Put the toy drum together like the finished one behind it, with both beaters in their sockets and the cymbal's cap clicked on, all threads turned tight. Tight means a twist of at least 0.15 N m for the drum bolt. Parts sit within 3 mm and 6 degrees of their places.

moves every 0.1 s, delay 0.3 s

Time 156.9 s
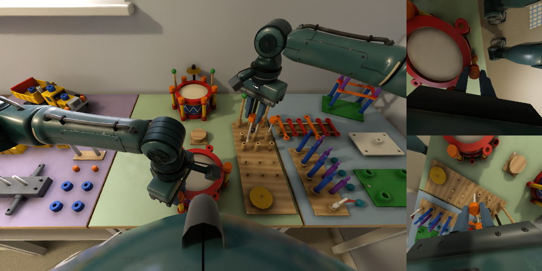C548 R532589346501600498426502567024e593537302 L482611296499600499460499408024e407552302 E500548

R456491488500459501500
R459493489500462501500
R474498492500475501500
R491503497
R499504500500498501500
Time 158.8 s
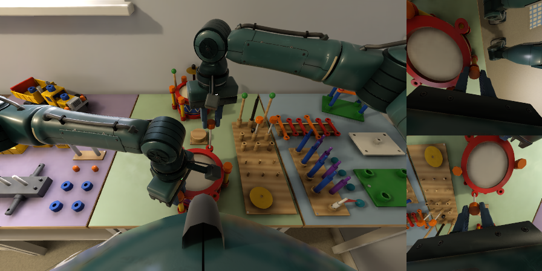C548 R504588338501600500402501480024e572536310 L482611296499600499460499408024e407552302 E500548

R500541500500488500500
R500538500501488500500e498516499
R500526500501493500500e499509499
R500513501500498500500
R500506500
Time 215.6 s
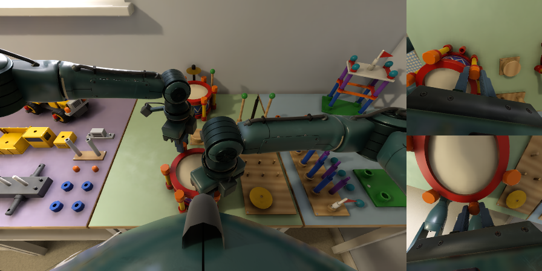C548 R506612298500600500585500553024e580560304 L481612337499600499533501595024e416536307 E500548

R500500500500470500500 L500500501500469500500e500498500
R500500500500455500500 L500499501500453500500
R500500500500448500500 L500499500500447500500e500497500
R500500500500446500500 L500500500500445500500
R500500500500446500500 L501500500500444500500e501496500
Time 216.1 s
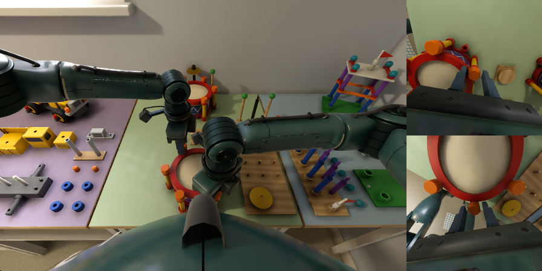C548 R506612298500600500563500577036e581559305 L481613337499600499499501600035e416536307 E500548

R500500500500446500500 L501500500500445500500
R500500500500446500500e499488503 L500499500500445500500
R500500500500446500500 L500499500500444500500
R500500500500447500500 L499501499500445500500
R500500500500450500500 L500501500500449500500e500500500
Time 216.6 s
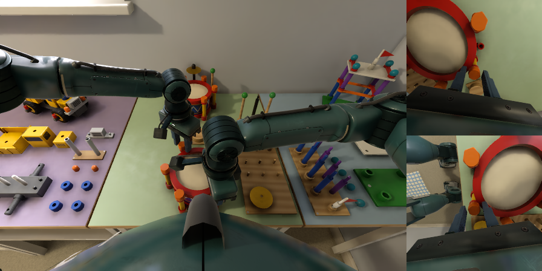C548 R506611298500600500468500595036e580554306 L481612337499600499414500551035e416534307 E500548

R500500501500468500500 L500500500500468500500
R500500500500488500500 L500500500500488500500
R500500500 L500500500
hold
R500500500500500500482 L500500500500500500483
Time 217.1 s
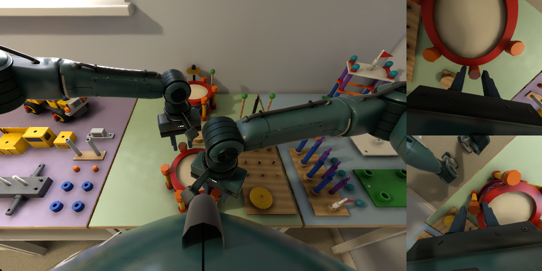C548 R506612298500600500411500545036e580549307 L481612337499600499404499474035e416535308 E500548

L500499499
R500499500500504500500 L500499499500504500500
R500499500500525500500 L500499500500525500500
R500499500500547500500 L500499500500547500500e500500500
R500500500501559500500 L500499500500558500500
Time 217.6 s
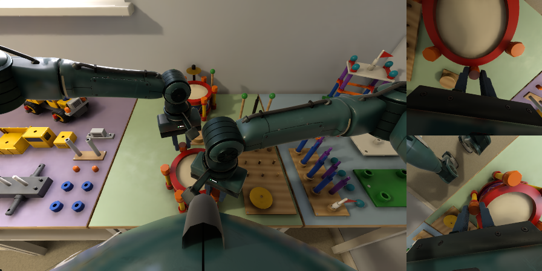C548 R506612298500600500411500545025e580549307 L481612337499600499404499474025e416535307 E500548

R500500500501561500490e500506499 L500499500500561500490e500499500
R500500500500559500500 L500500499499560500500
R500500500500560500500 L500500500500560500500
R500499500500560500500 L500499500500559500500e500500500
R500499500500560500500 L500499500500560500500
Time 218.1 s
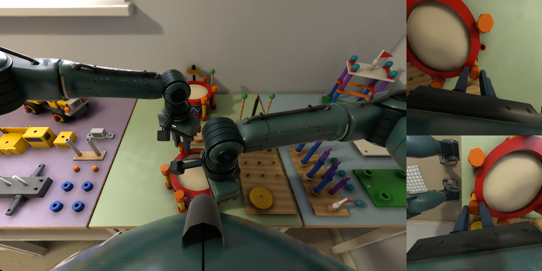C548 R506612298500600500482500598024e580552307 L481612337499600499420500561024e416535307 E500548

R500500500501559500500 L500500500500559500500
R500500500500560500500e500508499 L500500499500560500500e500500500
R500500500500560500500e500516496 L500499500500561500500
R500499500501559500500 L500499500500560500500
R500500499500559500500 L501499500500559500500
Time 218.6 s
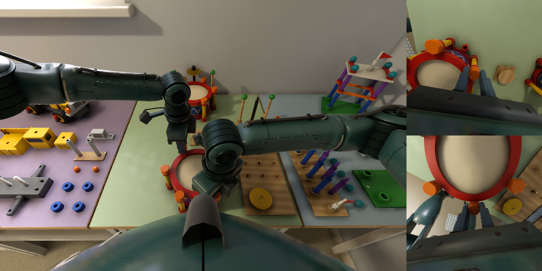C548 R506613298500600500580500560024e581559305 L481613337499600499519501598024e416537307 E500548

R500500500500560500500e500510496 L500500499500560500500e500500500
R500500500500560500500 L500500500500560500500
R500500500500556500500 L500499500500556500500
R500500500500535500500 L500499500500535500500
R500499500500513500500
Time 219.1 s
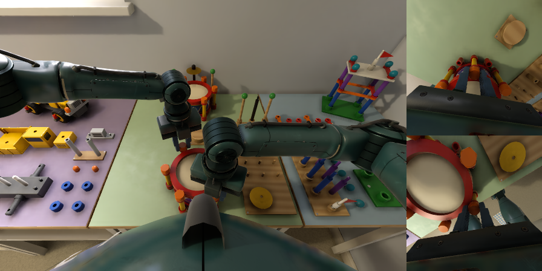C548 R507612298500600500589500454024e580566302 L481613336499600499597501526024e416536307 E500548

L500499500500502500500
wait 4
L500498499
hold
R500499500
hold
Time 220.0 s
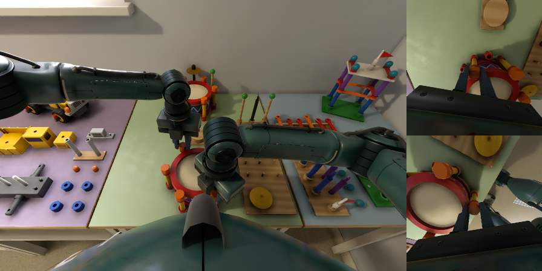C548 R507612298500600500562500422024e580570301 L481613337499600499599500484024e415537307 E500548

hold
R500499500500494500512 L500499500500494500512
R500499500500486500500 L500499500500485500500e500497500
R500500499500469500500 L500500499500469500500
R500501500500453500500 L500501500500453500500e500499500
R500500500500446499500 L500501500499445500500
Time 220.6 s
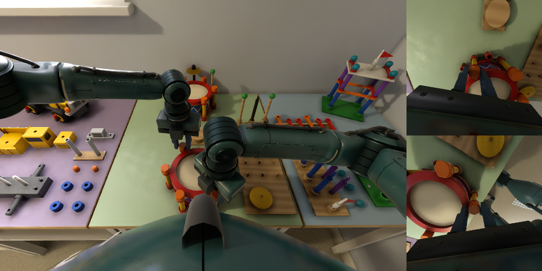C548 R506612298500600501567500426034e580570301 L481612337499600499600501490032e415537307 E500548

R500500500500444499500 L500500500500443500500e500498500
R500500500500443500500 L500500500500443500500
R500500500500444500500 L500500500500443500500e500498500
R500500500500444500500 L499500500500443500500
R500500500500444500500 L500500500500444500500e500499500
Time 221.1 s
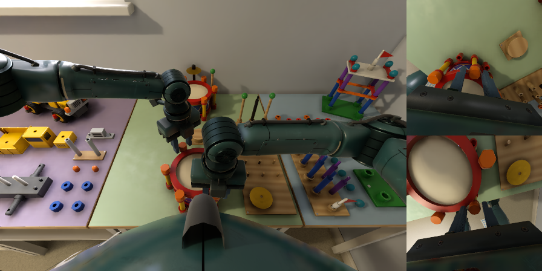C548 R506612298500600501600500506036e580564303 L481612336499600499569501573036e416536307 E500548

R500500500500444500500 L500500500500444500500
R500499500500444499500 L500500500500443500500e500498500
R500500500500444499500 L500500500500443500500
R500500500500444500500 L500500500500444500500e500499500
R500500500500444500500 L500500500500443500500
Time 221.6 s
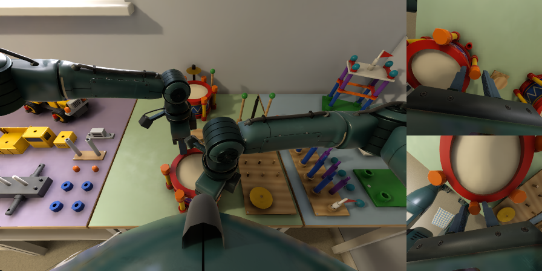C548 R506612298500600501544499590036e581558305 L481612336499600499471500596036e416536307 E500548

R500500500500444500500 L500499500500443500500e500498500
R500500500500444500500 L500500500500443500500
R501500500500444499500 L500500500500444500500e501496500
R500500500500445499500e498487504 L500500500500444500500
R500499500500448500500 L500499500500447500500
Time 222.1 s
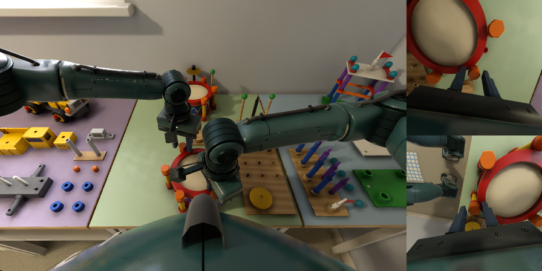C548 R506612298500600501444499583036e580553307 L481613336499600499402499520036e416536307 E500548

R500499500500467500500 L500500500500466499500
R500501500500488500500 L500501500
hold
R500500500
R500500500500501500479 L500500500500500500479
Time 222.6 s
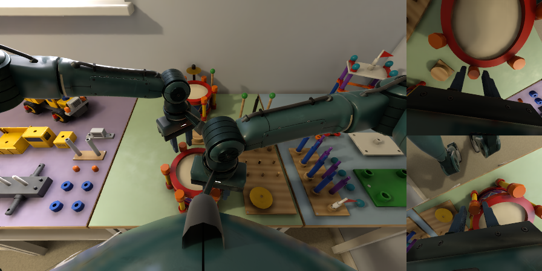C548 R506611298500600501401500517036e580546308 L481612336499600499418499442036e416534307 E500548

hold
R500501500500504500500 L500501501500504500500
R501501500500523500500 L500501501500523500500
R501501500500545500500 L500501500500544500500e500501500
R500501500500555500500 L500501500500554500500
R500501500500557500500 L500501500500556500500
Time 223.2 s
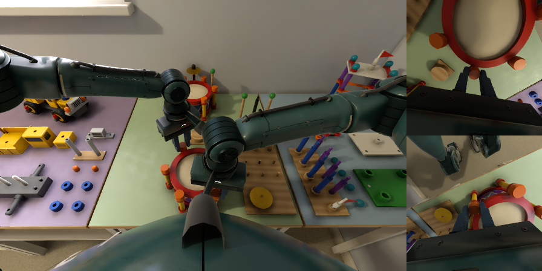C548 R506612298500600501402500519025e580547308 L481612337500600499417499444024e416534307 E500548

R500501500500557501500e500507498 L500501500500556500500e501500500
R500501500500557501500e502511497 L500501500500556500500
R500501500500557501500 L500501500500556500500
R500501500500557501500 L500501500500557500500
R500501500500557500500 L500501500500557500500e501500500
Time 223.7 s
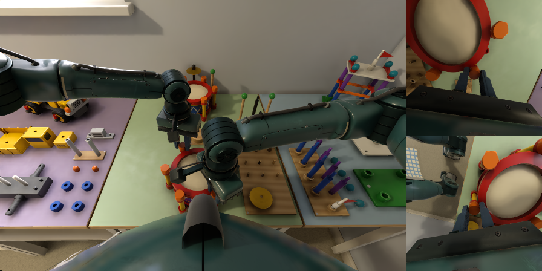C548 R506612298500600500459500591024e580551307 L481612337499600499406500534024e416535307 E500548

R500501500500557500500 L501501500500556500500
R500501500500558500500 L501501500500556500500
R500501500501557500500 L500501500500556500500e500501500
R500501500501557500500 L500501500500556500500
R500501500500558500500 L500501500500557500500
